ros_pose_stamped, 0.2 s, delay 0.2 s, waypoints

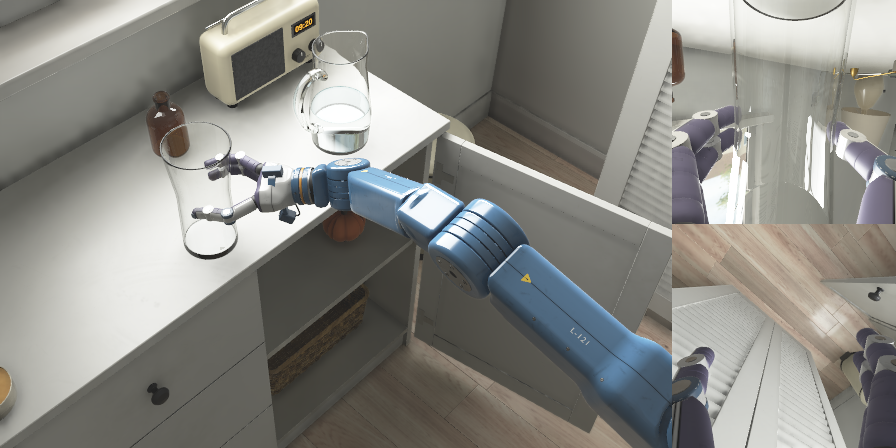R 661 -224 941, -1 0 -100, 0 100 0, 126, tips 0 -75 146, 12 74 147, -12 74 147. L 583 836 922, 12 98 -18, -99 12 0, 82, tips 0 50 145, 12 -48 146, -12 -49 146. Camera -359 626 1879, 67 0 -74, 0 -100 0
right_pose: {position: {x: 0.6611, y: -0.2238, z: 0.9409}, orientation: {x: 0.000, y: -1.000, z: 0.001, w: 0.003}}
right_gripper: {position: 0.1261}
right_thumb: {thumb_x: 0.0000, thumb_y: -0.0749, thumb_z: 0.1456}
right_index: {index_x: 0.0115, index_y: 0.0736, index_z: 0.1467}
right_middle: {middle_x: -0.0115, middle_y: 0.0736, middle_z: 0.1467}
left_pose: {position: {x: 0.5834, y: 0.8359, z: 0.9221}, orientation: {x: -0.509, y: 0.576, z: 0.424, w: 0.480}}
left_gripper: {position: 0.0817}
left_thumb: {thumb_x: 0.0000, thumb_y: 0.0499, thumb_z: 0.1455}
left_index: {index_x: 0.0115, index_y: -0.0483, index_z: 0.1463}
left_middle: {middle_x: -0.0115, middle_y: -0.0494, middle_z: 0.1464}

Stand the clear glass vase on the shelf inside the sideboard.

right_pose: {position: {x: 0.6603, y: -0.2249, z: 0.9414}, orientation: {x: 0.000, y: -1.000, z: 0.000, w: 0.001}}
left_pose: {position: {x: 0.5826, y: 0.8311, z: 0.9380}, orientation: {x: -0.505, y: 0.576, z: 0.423, w: 0.484}}
left_gripper: {position: 0.0669}
left_thumb: {thumb_x: 0.0000, thumb_y: 0.0098, thumb_z: 0.1375}
left_index: {index_x: 0.0115, index_y: -0.0173, index_z: 0.1423}
left_middle: {middle_x: -0.0115, middle_y: -0.0184, middle_z: 0.1424}
